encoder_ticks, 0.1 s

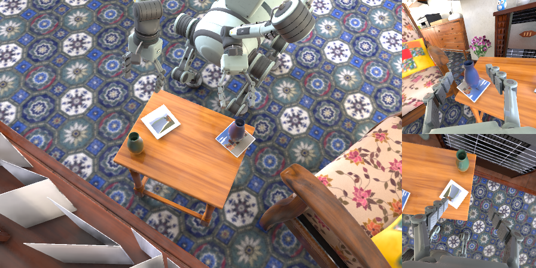R joints 88 24 -88 86 76 -82 56, 650 -45 638, 26 4 -97, 10 -99 -1, 96. L joints 97 12 -146 123 37 -115 -15, 511 226 585, 77 59 -24, 61 -79 1, 81. Torso joints 119. Camera 1122 404 1565, -41 -19 -89, -55 83 7
3049,2327,1052,3022,2911,1111,2684,96,3156,2184,385,3448,2470,742,1880,81,119

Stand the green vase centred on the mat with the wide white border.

3017,2288,1036,2975,2813,1208,2667,90,3234,2138,380,3530,2581,735,1949,81,119
